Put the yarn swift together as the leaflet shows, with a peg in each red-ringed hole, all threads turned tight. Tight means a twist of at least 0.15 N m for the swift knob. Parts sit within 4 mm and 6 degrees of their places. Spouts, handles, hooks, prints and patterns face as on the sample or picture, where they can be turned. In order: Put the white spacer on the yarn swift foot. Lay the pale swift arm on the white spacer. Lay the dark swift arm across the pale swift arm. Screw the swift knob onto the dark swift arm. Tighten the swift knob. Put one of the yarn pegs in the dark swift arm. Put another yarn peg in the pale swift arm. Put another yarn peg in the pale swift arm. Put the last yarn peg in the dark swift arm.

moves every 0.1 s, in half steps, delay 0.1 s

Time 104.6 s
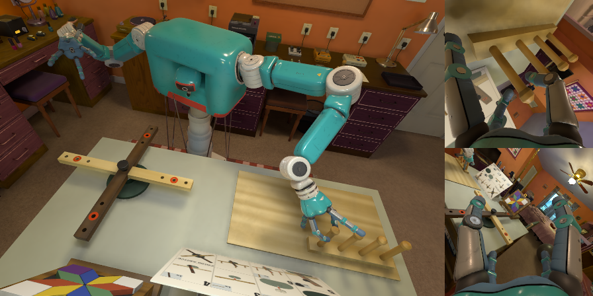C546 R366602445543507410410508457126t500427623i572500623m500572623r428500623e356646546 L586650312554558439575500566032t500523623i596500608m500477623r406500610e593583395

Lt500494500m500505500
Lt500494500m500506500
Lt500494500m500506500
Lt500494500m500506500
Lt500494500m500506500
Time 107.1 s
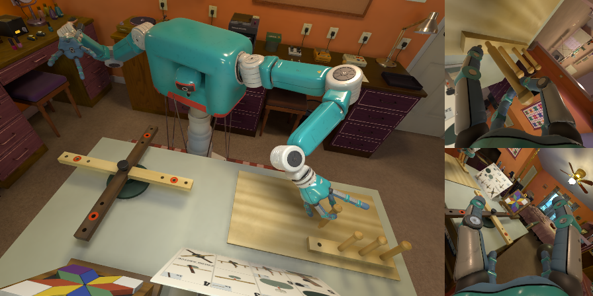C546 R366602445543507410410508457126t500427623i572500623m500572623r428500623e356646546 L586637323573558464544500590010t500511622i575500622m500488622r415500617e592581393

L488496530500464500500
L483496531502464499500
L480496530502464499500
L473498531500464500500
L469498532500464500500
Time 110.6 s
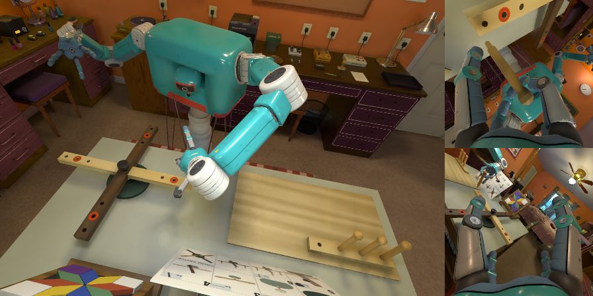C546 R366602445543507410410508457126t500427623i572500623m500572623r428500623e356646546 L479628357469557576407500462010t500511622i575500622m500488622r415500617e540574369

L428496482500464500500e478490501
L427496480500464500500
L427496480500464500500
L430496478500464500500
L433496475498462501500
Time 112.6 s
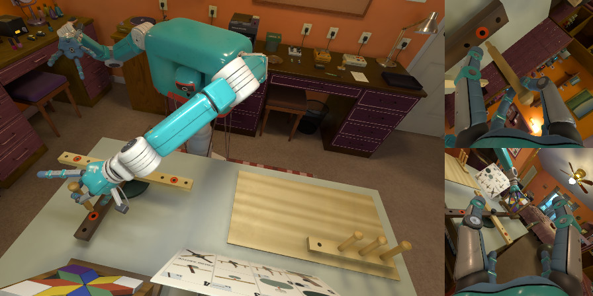C546 R366602445543507410410508457126t500427623i572500623m500572623r428500623e356646546 L415628322419557490513501401010t500511622i575500622m500488622r415500617e509575373

L500518500
L501508502
hold
hold
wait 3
L502506503
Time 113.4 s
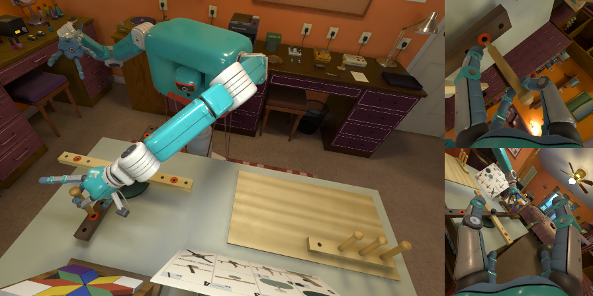C546 R366602445543507410410508457126t500427623i572500623m500572623r428500623e356646546 L415631322419557490513500401010t500511622i575500622m500488622r415500617e509576372

L504512502498500501500
L501514502
L498510501
L497508502
L497508502
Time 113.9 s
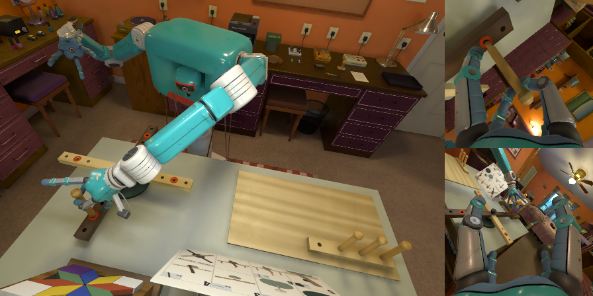C546 R366602445543507410410508457126t500427623i572500623m500572623r428500623e356646546 L414633322419557489513500401010t500511622i575500622m500488622r415500617e509578372

L498510501503500500500
L499512498506500501500
L500514493507500500500
L500518493509500498500
L500518497
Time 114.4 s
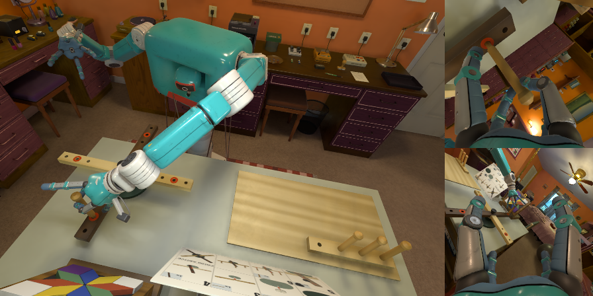C546 R366602445543507410410508457126t500427623i572500623m500572623r428500623e356646546 L414636321419558492513504401010t500511622i575500622m500488622r415500617e508581371

L500514500
hold
L501504502
hold
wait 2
L501508502
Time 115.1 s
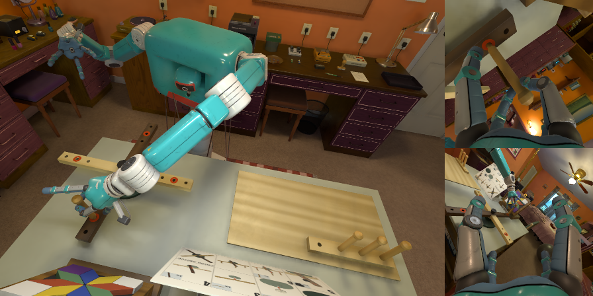C546 R366602445543507410410508457126t500427623i572500623m500572623r428500623e356646546 L414638320419558493513506401010t500511622i575500622m500488622r415500617e506584371

L501514502
L501516502
L501516502
L500514503
L500510503
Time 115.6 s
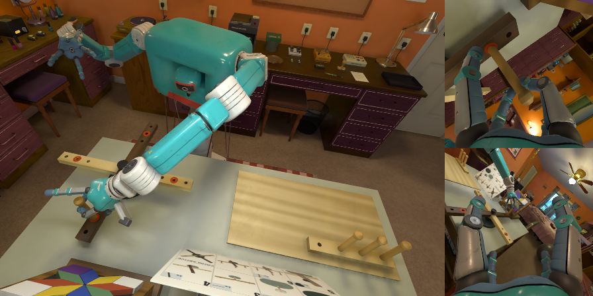C546 R366602445543507410410508457126t500427623i572500623m500572623r428500623e356646546 L414641320419558493513506401010t500511622i575500622m500488622r415500617e507585371

L501508502
L501508502
hold
hold
L501500504497500500500t500487493m500519489
L500492507493500500500t500501500m500501500
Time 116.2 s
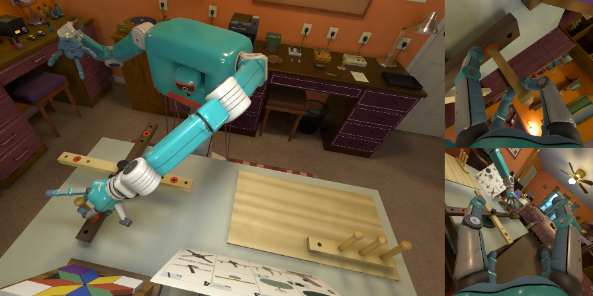C546 R366602445543507410410508457126t500427623i572500623m500572623r428500623e356646546 L414641321419558492513506401010t500511622i575500622m500488622r415500617e507586371

L502484509493500500500t500501500m500499500
L500482507493500500500t500502500m500498500
L502490503496500501500t500503499m500497499
L504496502t500508499i506500497m500492499r497500498
L511492501t500509500i512500494m500491500r495500496
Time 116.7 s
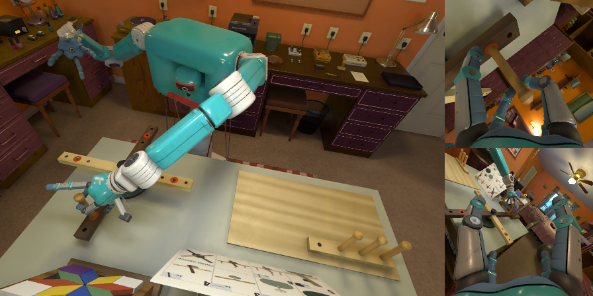C546 R366602445543507410410508457126t500427623i572500623m500572623r428500623e356646546 L414638322419557489513500401017t500515623i575500622m500484623r415500617e509581371

L525482506t500504501i512500493m500496501r493500494
L547476509t500503501i511500493m500497501r494500495
L569474510500496500500t500501500i510500493r494500495
L587480514500486500500i509500493r495500496
L599490520500476500500r496500497
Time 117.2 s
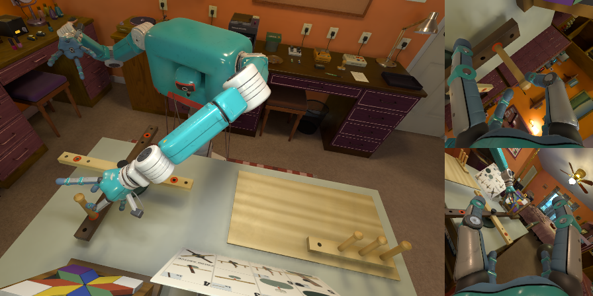C546 R366602445543507410410508457126t500427623i572500623m500572623r428500623e356646546 L424633323419557488515500401031t500522623i590500613m500478623r411500615e520574370

L603498522500472500500r496500497
L603504519500470500500
L603508517502470499500r497500497
L605506513502472499500r497500497
L603506509500474500500r497500497
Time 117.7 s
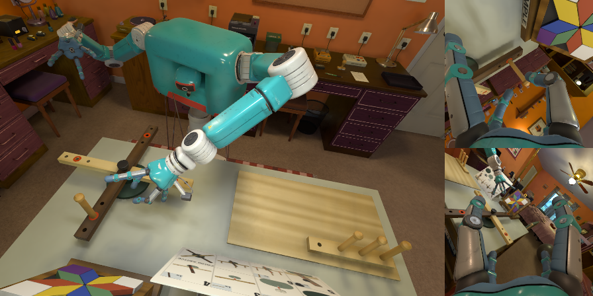C546 R366602445543507410410508457126t500427623i572500623m500572623r428500623e356646546 L452632327424557467540500408032t500523623i596500609m500477623r407500612e546564374

L603508507500474500500
L604510504500476500500
L604510504500476500500e583506540
L604508501500476500500e587518544
L601508501502478499500e585524548
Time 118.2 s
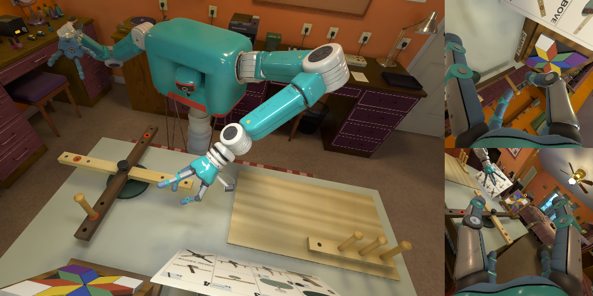C546 R366602445543507410410508457126t500427623i572500623m500572623r428500623e356646546 L481634328435557450561500421032t500523623i596500609m500477623r408500612e570565382

L601508501502478499500e581530554
L603508499500478500500e578536559
L603510497500480500500e573540562
L604510494500480500500e567540565
L602508495500478500500
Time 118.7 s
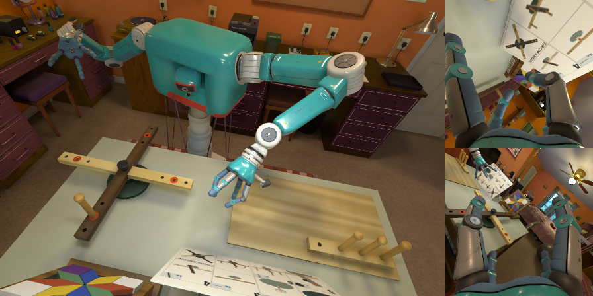C546 R366602445543507410410508457126t500427623i572500623m500572623r428500623e356646546 L513635326448557437577501437032t500523623i596500609m500477623r408500612e595576400

L602508495500478500500
L602508492500480500500
L604508491499480498500e529510558
L604508494499480498500e524506555
L605508495500480500500e520506553
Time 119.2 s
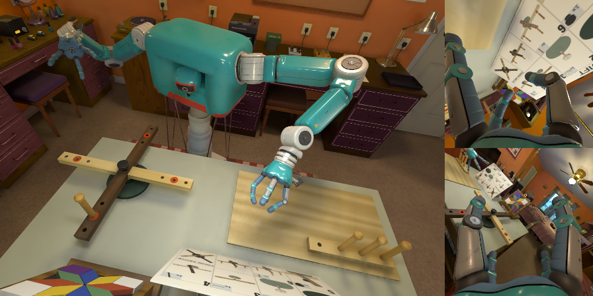C546 R366602445543507410410508457126t500427623i572500623m500572623r428500623e356646546 L542637324461558428588500453032t500523623i596500609m500477623r408500612e605582417

L602508495498480501500e516504548
L605510495500480500500e513500543
L602510498500482500500e508496537
L603510499500482500500e506492534
L604510501500480500500
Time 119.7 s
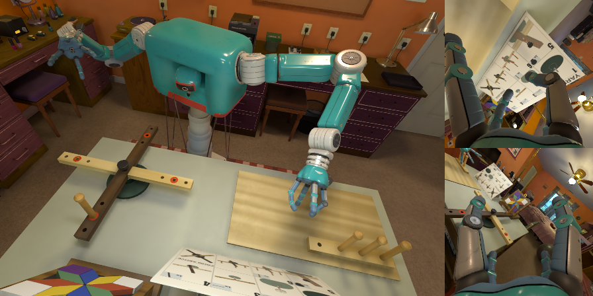C546 R366602445543507410410508457126t500427623i572500623m500572623r428500623e356646546 L568638323473557423595501468032t500523623i596500609m500477623r408500612e608582426

L604510501500480500500
L601514501500482500500
L598514496499484498500e498492501
L578520483499486498500e502514493
L557526472500490500500e503526480
